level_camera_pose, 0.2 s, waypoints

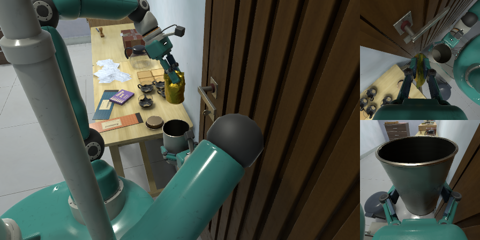R -19 618 634, -40 26 88, 91 0 42, 85. L -15 408 736, 48 84 -24, -45 0 -89, 14. Camera 771, -1 62 78, 100 1 0
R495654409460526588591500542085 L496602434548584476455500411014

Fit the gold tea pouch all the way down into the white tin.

R495654408460526588591500542076 L497601422545584470445500417013
